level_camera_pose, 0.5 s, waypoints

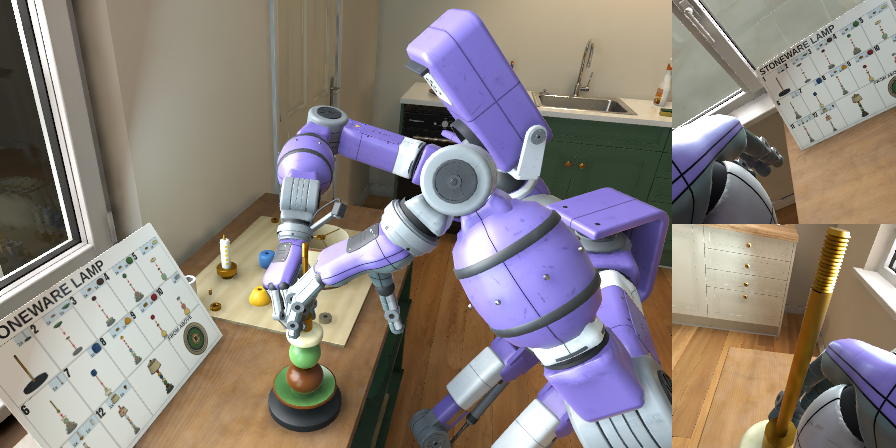R -41 522 694, 32 92 -22, -56 0 -83, 19, tips 15 29 124, 24 64 125, 6 63 125, -10 41 57. L 24 360 475, 0 100 0, 100 0 -9, 96, tips 15 12 123, 21 -106 124, 4 -106 125, -13 -107 122. Base. Camera 722, 1 44 90, 100 -3 0
R490630424532592478444500417019t500500500i500500500m500500500r500500500 L506590369500600500600500491096t500500500i500500500m500500500r500500500 B500500500

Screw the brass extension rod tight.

R490630423510592463403500475005t501513496i499494498m500495498r500501499
